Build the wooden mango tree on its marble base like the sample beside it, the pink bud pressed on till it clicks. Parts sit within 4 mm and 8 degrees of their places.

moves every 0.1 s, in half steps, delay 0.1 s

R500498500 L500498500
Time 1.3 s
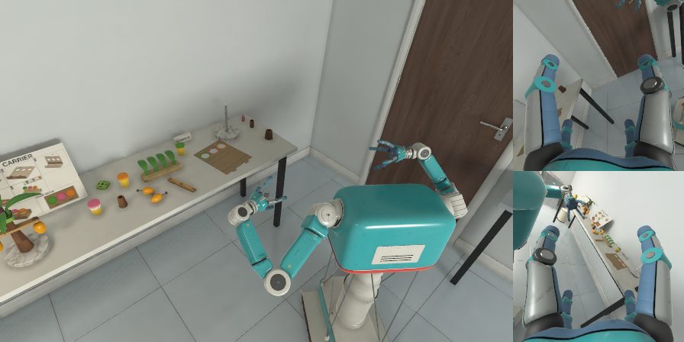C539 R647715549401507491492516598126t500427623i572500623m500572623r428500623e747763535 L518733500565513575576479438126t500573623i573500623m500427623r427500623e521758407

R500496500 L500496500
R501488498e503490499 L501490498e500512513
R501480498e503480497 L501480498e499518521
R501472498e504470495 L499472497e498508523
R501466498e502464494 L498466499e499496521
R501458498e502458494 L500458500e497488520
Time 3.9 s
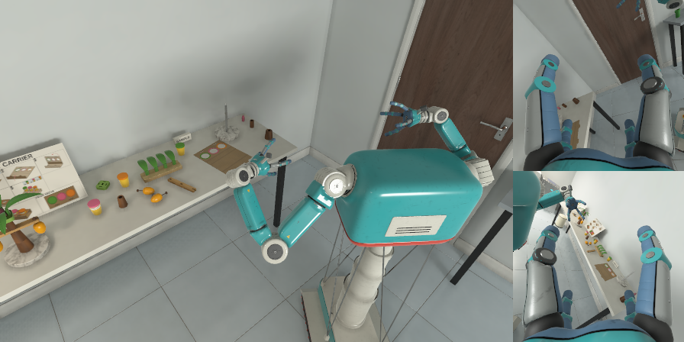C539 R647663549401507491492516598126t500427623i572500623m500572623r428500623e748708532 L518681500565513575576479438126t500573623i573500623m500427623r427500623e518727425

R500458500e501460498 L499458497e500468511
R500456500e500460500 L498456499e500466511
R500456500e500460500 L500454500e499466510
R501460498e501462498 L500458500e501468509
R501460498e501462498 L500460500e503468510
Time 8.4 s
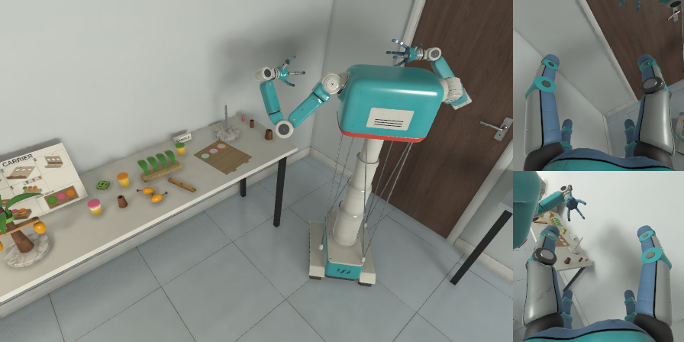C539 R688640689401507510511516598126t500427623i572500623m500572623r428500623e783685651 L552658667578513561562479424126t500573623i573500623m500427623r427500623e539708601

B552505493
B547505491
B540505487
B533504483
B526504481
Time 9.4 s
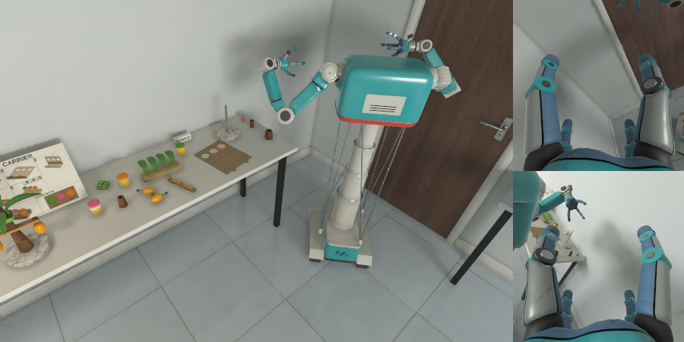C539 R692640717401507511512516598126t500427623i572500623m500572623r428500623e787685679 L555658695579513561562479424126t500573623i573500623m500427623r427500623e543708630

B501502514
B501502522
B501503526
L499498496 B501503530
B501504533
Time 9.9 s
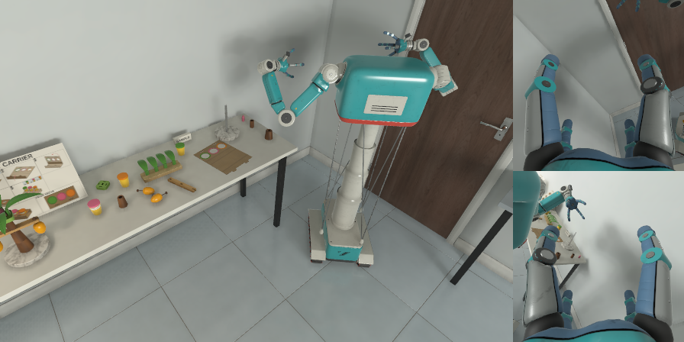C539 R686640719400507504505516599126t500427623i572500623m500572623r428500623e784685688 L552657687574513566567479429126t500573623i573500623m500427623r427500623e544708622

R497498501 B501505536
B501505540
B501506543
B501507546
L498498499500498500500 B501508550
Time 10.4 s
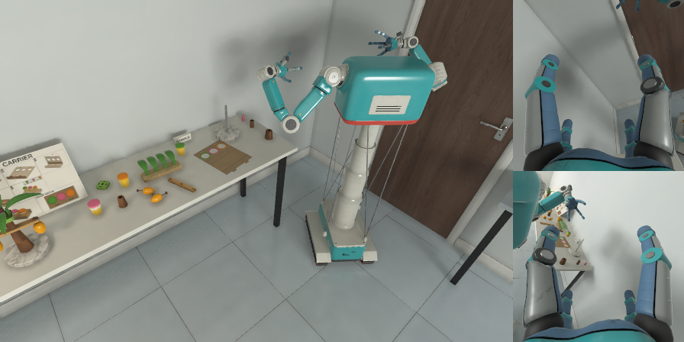C539 R674640722401507488490516598126t500427623i572500623m500572623r428500623e775685707 L545657670563513577577479440126t500573623i573500623m500427623r427500623e548708605

B501509553
B501510557
B500511558
L500498500 B500512561
B500513566
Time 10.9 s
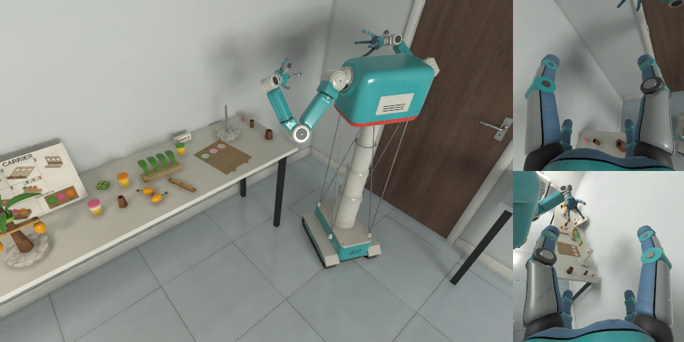C539 R655640723406507467468516593126t500427623i572500623m500572623r428500623e757685731 L541658645544513589589479459126t500573623i573500623m500427623r427500623e558708581

R498498499 B500515568
B500516569
B500517570
B500519571
B499521573
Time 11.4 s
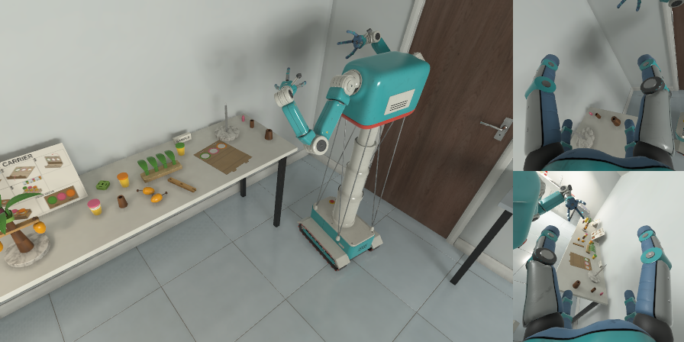C539 R631640720419507442443516581126t500427623i572500623m500572623r428500623e727685756 L544658612517513598597479486126t500573623i573500623m500427623r427500623e578708556

B499523574
R500498500 L501498498 B499525577
B499526580
B500528579
B501530583
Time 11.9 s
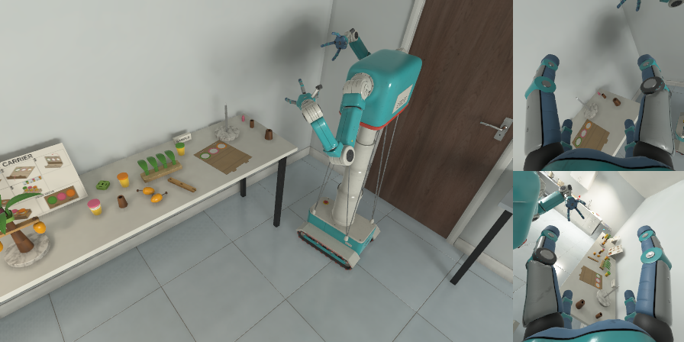C539 R609640709440507420422516560126t500427623i572500623m500572623r428500623e690685771 L557658580488513598597479515126t500573623i573500623m500427623r427500623e607708537

B503532584
B504534580
B505535579
B506537581
B508538577
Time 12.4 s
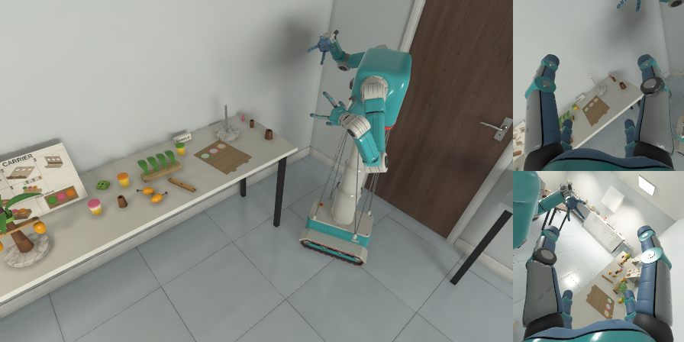C539 R589640688470507405406516530126t500427623i572500623m500572623r428500623e644685774 L584657550455513588586479547126t500573623i573500623m500427623r427500623e645708526

L496498499 B509540570
B508540568
B508541566
B507543562
R499498497 B506544561
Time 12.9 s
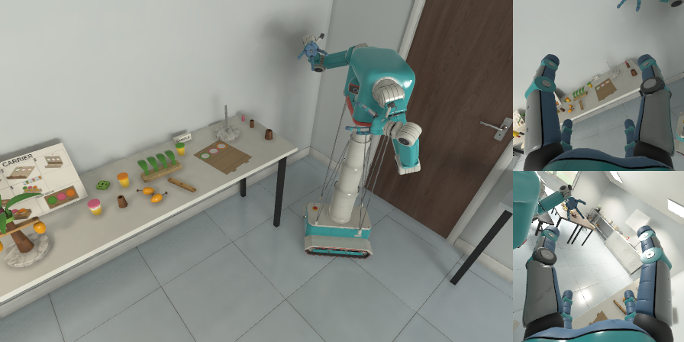C539 R575640665501507400401516500126t500427623i572500623m500572623r428500623e600685764 L613657532430513570567479571126t500573623i573500623m500427623r427500623e678708527

B506545560
B506547557
B505548555
B504549553
L500498500 B503551550
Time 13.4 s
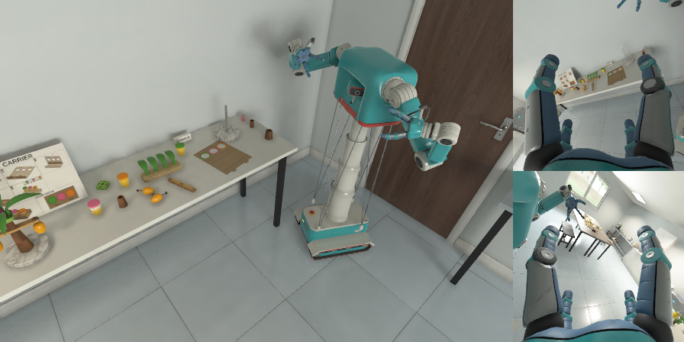C539 R568640641529507404405516473126t500427623i572500623m500572623r428500623e565685744 L641658524413513548545479587126t500573623i573500623m500427623r427500623e706708538

B503553546
B503554542
B502555539
L500498500 B501556536
B500558532
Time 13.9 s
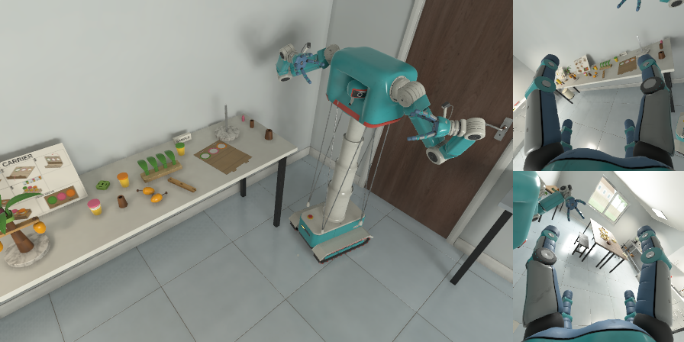C539 R567640621549507413414516452126t500427623i572500623m500572623r428500623e542685721 L665657524405513527524479595126t500573623i573500623m500427623r427500623e725708552

B500559527
B500560524
B499561521
B498561516
L500498500 B498563510
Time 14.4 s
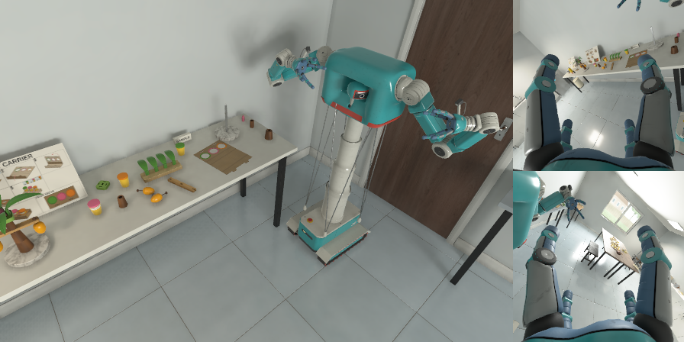C539 R569640608562507422422516439126t500427623i572500623m500572623r428500623e528685702 L681658526402513512509479597126t500573623i573500623m500427623r427500623e735708564

B498563506
R500498500 B497564502
B496565501
B496564511
B496563526
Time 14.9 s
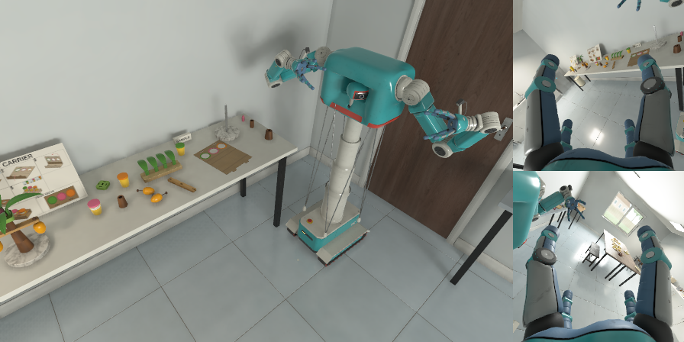C539 R569640607563507423423516438126t500427623i572500623m500572623r428500623e527685700 L682657526401513511508479597126t500573623i573500623m500427623r427500623e736708564

hold
hold
hold
hold
hold
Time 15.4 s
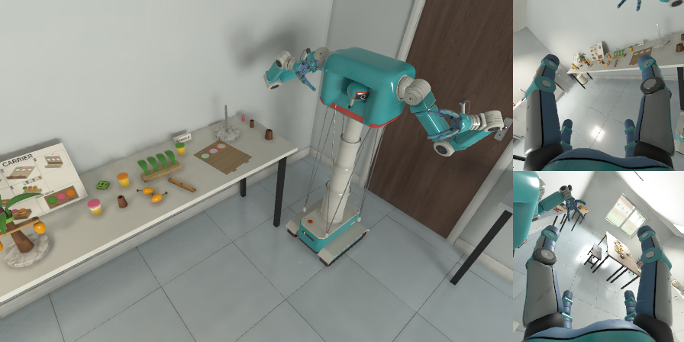C539 R570640606563507423423516438126t500427623i572500623m500572623r428500623e528685700 L682657526401513511508479597126t500573623i573500623m500427623r427500623e737708564

hold
hold
hold
L498498499
L497496501500502500500
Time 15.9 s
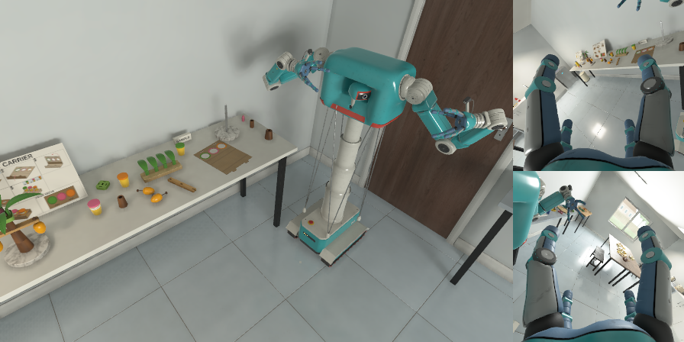C539 R571640602567507426426516435126t500427623i572500623m500572623r428500623e525685693 L688658527401513506503479598126t500573623i573500623m500427623r427500623e740708568

R501500504 L503498503500500500500 B500500505
R494516506500498506500 L511498504500496500500
R483540507499496515500t500503500i497500500m500497500r503500500 L516498503500496500500
R462566523497500527500t500512500i489500500m500489500r511500500 L511498506500498500500
R450582546496504537500i488500500m500488500r512500500 L500498506
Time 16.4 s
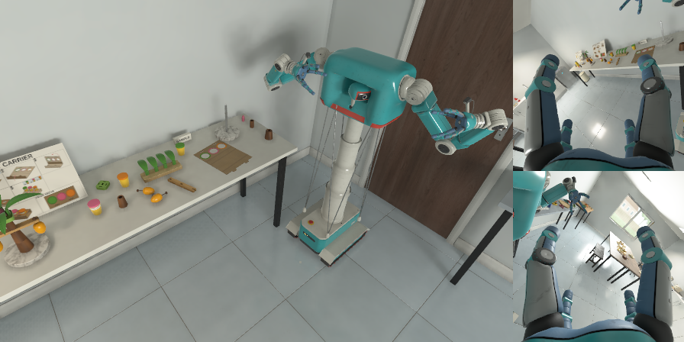C539 R567649603567513427426507433123t500432624i568500624m500568624r432500624e527688697 L691658528401513504501479598126t500573623i573500623m500427623r427500623e742708570

R446588557496506547500t500510499i489500499m500489499r511500499 L493498502500502500500
R447590553496506554500t500507499i490500499m500490499r510500499 L491498497
R445592547498504559500t500506500i489500500m500489500r511500500 L493498495500502500500
R446590545501502562500t500505500i488500500m500488500r512500500 L496498499
R451584544503500565500t500505500i489500500m500489500r511500500
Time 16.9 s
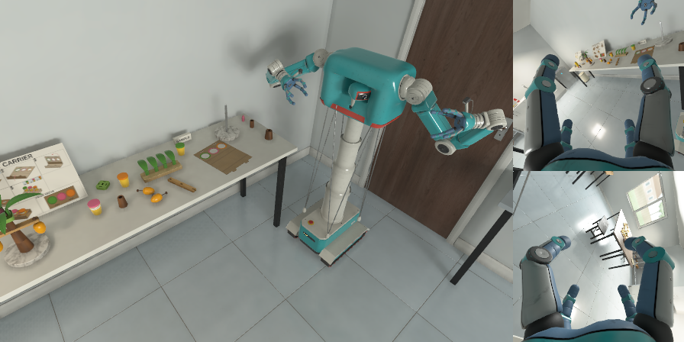C539 R553672616552538424428472437094t500445623i552500623m500552623r448500623e531691715 L689658528401513505502479598126t500573623i573500623m500427623r427500623e741708569

R456582542505498565500t500507500i495500500m500495500r505500500
R454580539506496566500t500508500i496500500m500496500r504500500 L500498500
R455580537511492565500i499500500m500499500r501500500
R454580539515490565500i488500498m500488498r512500498
R454582539519486562500i499500500m500499500r501500500
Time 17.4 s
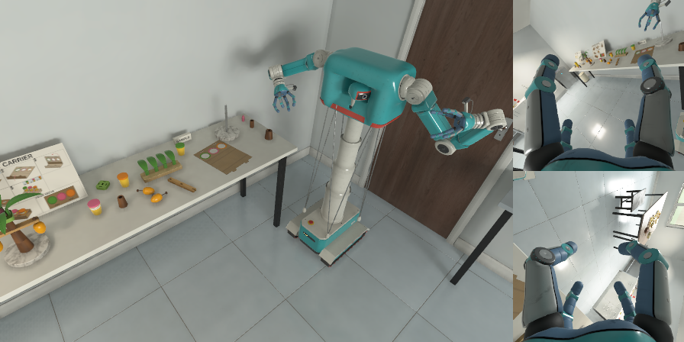C539 R538698628519569430464438430074t500454623i542500623m500542623r458500623e536687732 L689658528401513505502479598126t500573623i573500623m500427623r427500623e741708569

R452586540522480559500t500507499i492500499m500492499r508500499
R449590542525476555500t500503500i504500501m500504501r496500501
R451590544529470550500
R454590547531464545500
R460586560533460539500
